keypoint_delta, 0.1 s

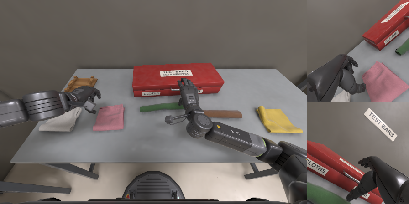R 136 418 408, -3 67 74, -3 -74 67, 96, tips 15 -12 123, 21 106 124, 4 106 125, -12 107 122, -28 103 103. L -258 405 326, 2 98 21, -6 21 -98, 40, tips 15 -9 124, 15 -84 125, 6 -44 74, -10 -40 66, -21 -39 59. Base. Head 0 49. Camera 1397, 0 77 64, 100 0 0

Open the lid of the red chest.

R499501502501495504501503496t500507501i500493501m500492500r500492500l500495502 L500500500499501495500499504t500500500i500500500m500501499r500500499l500500500 B500500500
